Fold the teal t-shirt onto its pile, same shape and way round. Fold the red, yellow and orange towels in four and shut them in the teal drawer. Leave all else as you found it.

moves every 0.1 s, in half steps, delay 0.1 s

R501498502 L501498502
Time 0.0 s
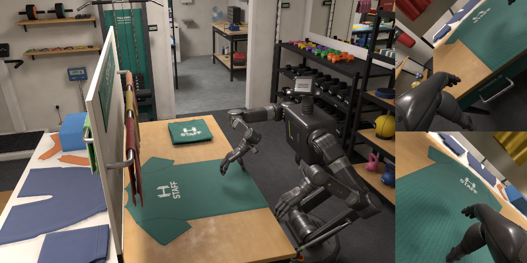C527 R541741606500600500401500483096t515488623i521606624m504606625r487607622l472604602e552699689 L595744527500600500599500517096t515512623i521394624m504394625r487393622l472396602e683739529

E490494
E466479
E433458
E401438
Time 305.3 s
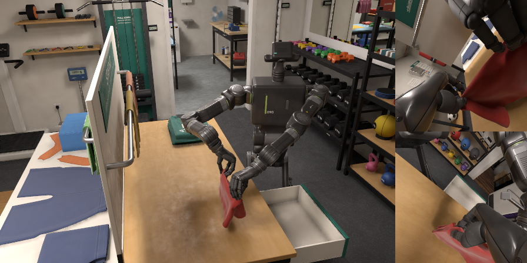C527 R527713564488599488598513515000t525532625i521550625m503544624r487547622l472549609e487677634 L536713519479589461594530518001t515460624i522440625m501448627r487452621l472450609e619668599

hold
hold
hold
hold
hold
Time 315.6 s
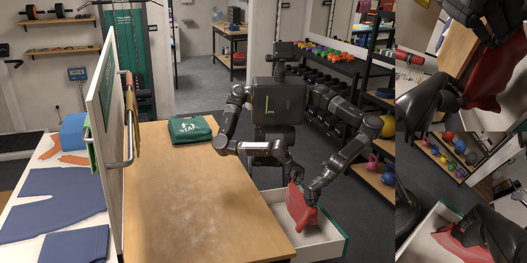C527 R616743584496599490599506516000t525532625i521550626m503545624r487547622l472549609e527705617 L626743539497594466600503501000t517459624i522439626m501449627r487452621l472450609e709676600

R500496504500500500500
L500498502
hold
hold
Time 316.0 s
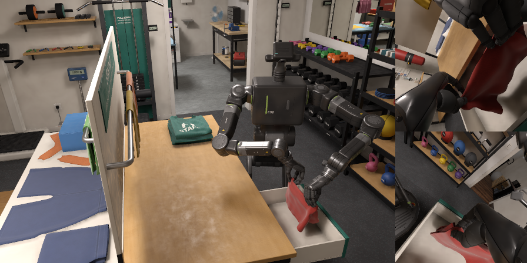C527 R616742584496599490599505515000t525532625i521550626m503545624r487547622l472549609e527705616 L626742539497594466600503501000t517459624i522439626m501449627r487452621l472450609e709676600

hold
hold
hold
hold
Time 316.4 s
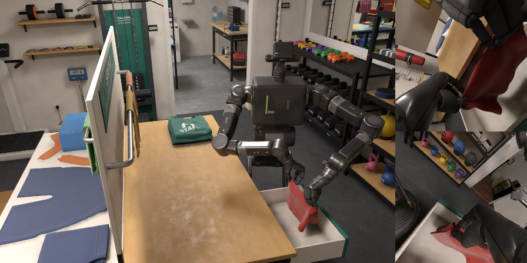C527 R616742584496599490599505515000t525532625i521550626m503545624r487547622l472549609e527705616 L626742539497594466600503501000t517459624i522439626m501449627r487452621l472450609e709676600

hold
hold
hold
hold
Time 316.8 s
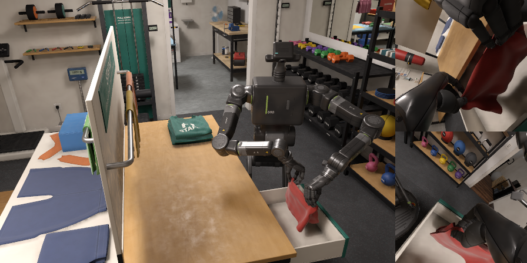C527 R616742584496599490599505515000t525532625i521550626m503545624r487547622l472549609e527705616 L626742539497594466600503501000t517459624i522439626m501449627r487452621l472450609e709676600

hold
hold
hold
hold
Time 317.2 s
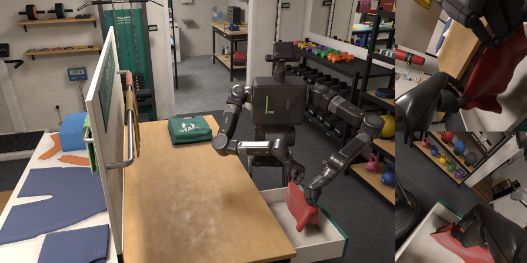C527 R616742584496599490599505515000t525532625i521550626m503545624r487547622l472549609e527705616 L626742539497594466600503501000t517459624i522439626m501449627r487452621l472450609e709676600

hold
hold
hold
hold
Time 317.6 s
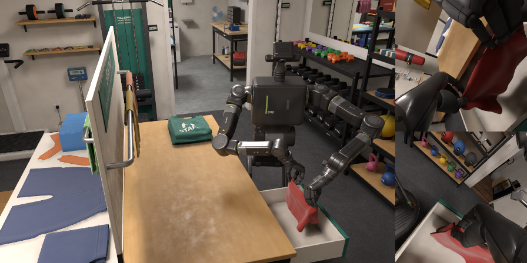C527 R616742584496599490599505515000t525532625i521550626m503545624r487547622l472549609e527705616 L626742539497594466600503501000t517459624i522439626m501449627r487452621l472450609e709676600

hold
hold
hold
R509498507500500498500 L507498505500498498500
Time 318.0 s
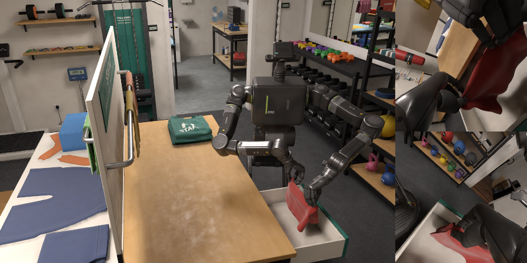C527 R616742584496599490599505515000t525532625i521550626m503545624r487547622l472549609e527705616 L626742539497594466600503501000t517459624i522439626m501449627r487452621l472450609e709676600

R517498508 L513498507500498496500
R521500510502500496500 L517498506502496496500
R523500510 L519498506502496496500
R523500510502500496500 L519498506501496494500
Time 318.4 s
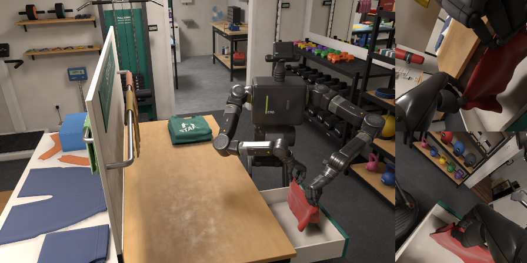C527 R619742585497600491599504516000t525532625i521550626m503545624r487547622l472549609e528706616 L628742539500594466600501503000t517459624i522439626m501449627r487452621l472450609e710675600

R523500510502500496500 L517498506499496494500
R523500510501502494500 L517498506499496494500
R523500510 L517500506501496494500
R521502510499500494500 L519500506501494494500
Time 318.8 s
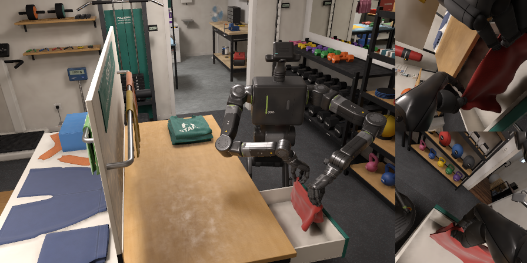C527 R624743586500600492599501516000t525532625i521550626m503545624r487547622l472549609e531707616 L632742540504594466600498505000t517459624i522439626m501449627r487452621l472450609e712674601

R521504510501500494500 L517500506501494492500
R519504508501500494500 L515500506501494492500
R517504508501500494500 L515500506501494492500
R513506509501500494500 L515500506501494492500
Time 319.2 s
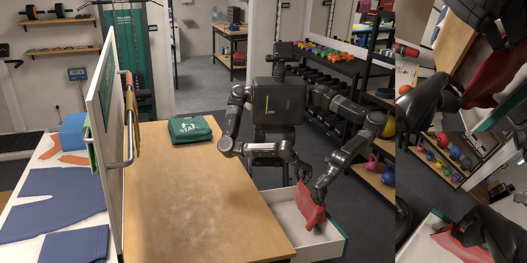C527 R628744587504600492599497516000t525533625i521550626m503545624r487547622l472549609e534709617 L635743541510594467599493509000t517459624i522439626m501449627r487452621l472450609e713672602

R511506507501500494500 L513500505501494492500
R507506505501502494500 L511502505501494492500
R505508506501502494500 L511502505501494492500
R500514504501500494500 L509502505501494490500
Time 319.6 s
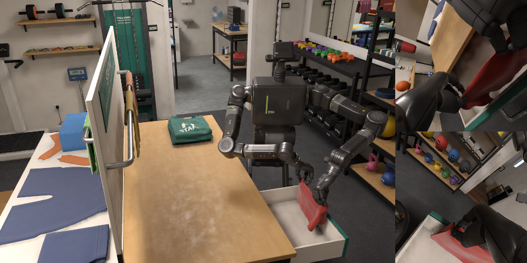C527 R631746588508599493599493515000t525533625i521551626m503545624r487547622l472549609e535710618 L638744542516594469598487513000t517459624i522439626m501449627r487452621l472450609e713671602

R496520504 L506504503501492490500
R492526503 L504504504501492490500
R490528503 L502504502499494490500
R488526503502500498500 L502504502499494490500e489492491
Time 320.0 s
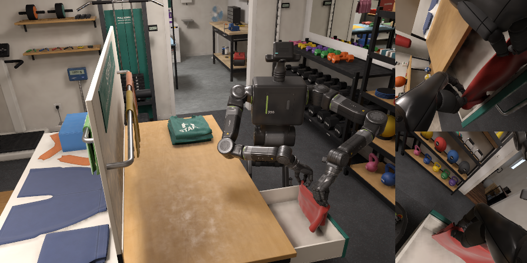C527 R630750587510599493598491516000t525533625i521551626m503545624r487547622l472549609e534712620 L640745542524593470597481518000t517459624i522439626m501449627r487452621l472450609e712671601

R486522503 L500506502501492492500
R484516502500502500500 L498514500501494492500
R480512502500502504500 L494526499501498494500
R478508502500500504500 L492532499500500496500
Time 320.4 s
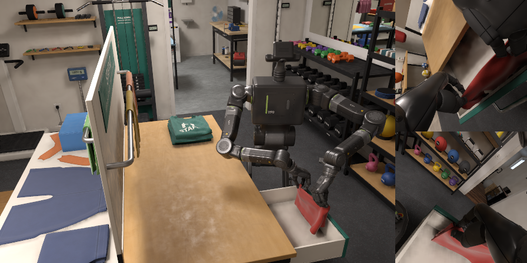C527 R628754587511599493598490516000t525533625i521551626m503545625r487547622l472549609e532713622 L640747542530591472594475521000t517459624i522439626m501449627r487452621l472450609e710671599

R474506501500500504500 L488532497500500496500
R470504499500500504500 L484526498
R468504497501500506500 L482516498
R466502498 L477510496498500500500
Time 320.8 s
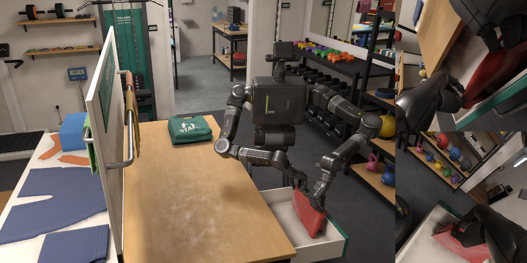C527 R622756586508599493599493516000t525533625i521551626m503545625r487547622l472549609e529713622 L637754542532591473594473521000t517459624i522439626m501449627r487452621l472450609e705674597

R466504498498502504500 L473506495498500502500
R466504498499502506500 L467504493498500504500
R468504499 L465504492
R468504499500500504500 L463504492498500502500
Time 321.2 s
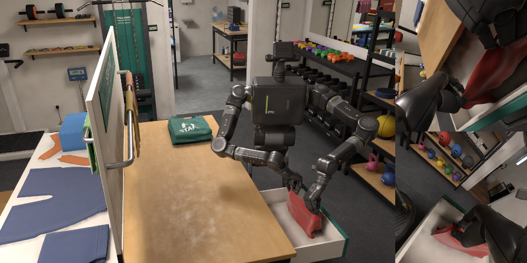C527 R616757584505600492599497515000t525533625i521551626m503546625r487547622l472549609e525712623 L631756541530591472594475521000t517459624i522439626m501449627r487452621l472450609e701676595

R472506499501500506500 L463502492498498504500
R476508499499500506500 L465502492
R480512500499500506500 L469504493498500502500e473504489
R480516500499500506500 L471508495498500504500e475504491
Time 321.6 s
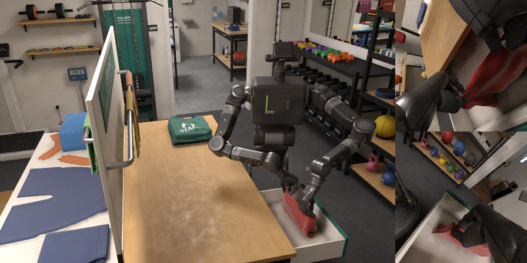C527 R610758583501600491599500516000t525533625i521550626m503545625r487547622l472549609e522711624 L623757539528592472595477522000t517459624i522439626m501449627r487452621l472450609e695679593

R482518500499500506500 L475510495498500504500
R484520500499502506500 L477514496499500506500
R484522502499502506500 L482518498499500506500
R484524502501500506500 L484520498499500506500
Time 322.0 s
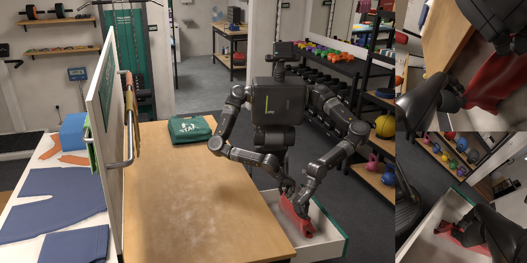C527 R606762582497599490599504516000t525533625i521550626m503545624r487547622l472549609e521711625 L617759537525592471596481522000t517459624i522439626m501449627r487452621l472450609e690680592

R486524500501500506500 L484522498497500506500
R488524501499500506500 L486526498497500506500
R488522501499500506500 L486526498499500506500
R488522501499502506500 L486524498499500506500
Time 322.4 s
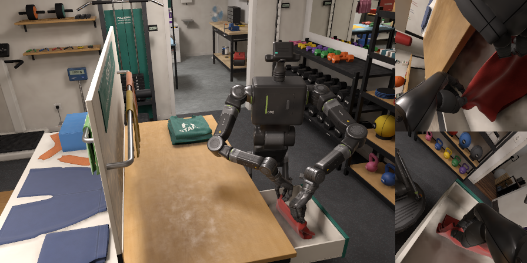C527 R603767581493599489598508516000t525533625i521550626m503545624r487547622l472549609e521711625 L613764536521593470597485522000t517459624i522439626m501449627r487452621l472450609e687684592

R488520501 L488524499499498506500
R488520501500500504500 L488524499498498504500
R488518501500500504500 L488522499498500504500
R490516503498500504500 L490520499498500504500
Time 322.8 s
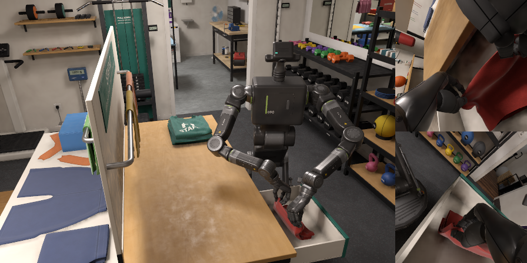C527 R600772581490599489598511515000t525533625i521550626m503545624r487547622l472549609e521712626 L610770536517594469597489522000t517459624i522439626m501449627r487452621l472450609e684688593

R492516503498500504500 L492518499498500504500
R492518501 L492518501498500504500
R492516501500502504500 L492518499
R492514503 L492518499498500502500
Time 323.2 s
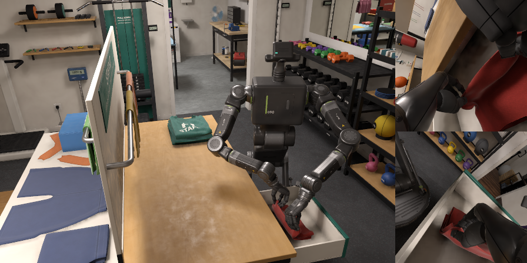C527 R598775580488599488598514516000t525533625i521550626m503545624r487547622l472549609e521712627 L608774535515594468597492522000t517459624i522439626m501449627r487452621l472450609e681691594

R494514503500500504500 L494516501498500504500
R494514503 L496516500
R496514502498500504500 L496514500
R496512502 L494514501500500502500
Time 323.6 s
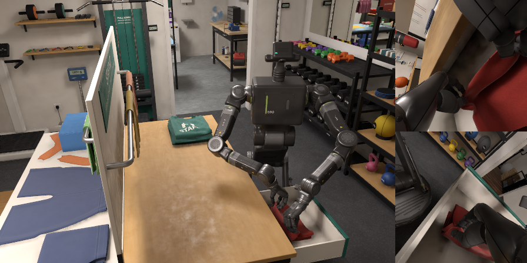C527 R596778580486598488598516516000t525533625i521550626m503545624r487547622l472549609e521713627 L606778534513594468597495522000t517459624i522439626m501449627r487452621l472450609e679694594

R496510502 L496512500
R496506504 L498508502498500502500
L500502502
hold
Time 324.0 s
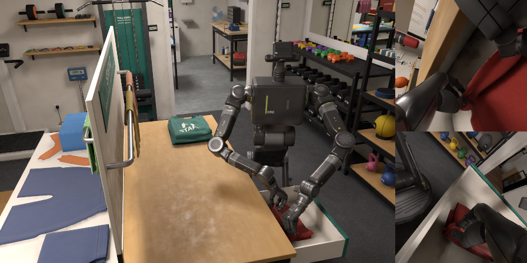C527 R595780580485598487597517515000t525533625i521550626m503545624r487547622l472549609e521713627 L604780534511594467597496522000t517459624i522439626m501449627r487452621l472450609e677696595

hold
Rt495537483i498478489m502493496
Rt493525490i499489495m501501499r499507501l498506501 Lt501480490i498511495m503505495r500493501l498493501
Rt491502498i501510500m500518502r499517501l498516502 Lt499505499i499496499m502488499r499482502l497483501
Rt490486500i500522501m500531503r499526500l500528500 Lt498523501i499486500m501480499r498470502l499477500
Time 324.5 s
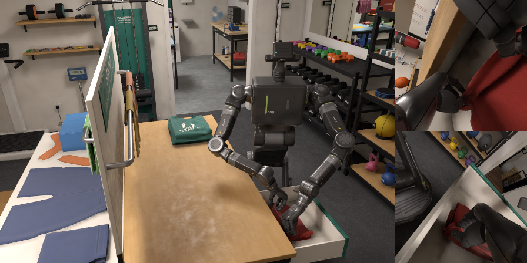C527 R595780580485598487597517515001t525532625i521551626m504546625r487548622l472550609e521713627 L604780534511594467598496522000t517459624i522438626m501448627r487451621l472449610e677696595

Rt491481500i501524499m501526501r500519500 Lt498527501i500486500m501480499r500478500l501479499
Rt495480500i500520498m501517498r502509499 Lt499525501i500488500m502483499r502489498
Rt498492500i500508499m500506498r501507499l502505499 L500498504t500512500i500496500m502491499r502497498l502493499
Rt500499500m500502499 Lt500504500m501496500
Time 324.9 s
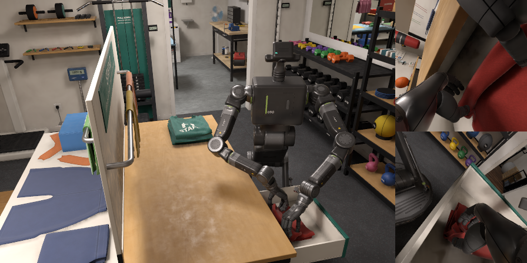C527 R595781580485598488597517515044t515517624i521576626m504575626r487572622l471577610e521713627 L605780534511594467597496522042t515482624i521423626m503427625r487424622l471424610e677696595

Lt500499500
Rt501502500i500499500 Lt500497500r500499500
Lm500501500
hold
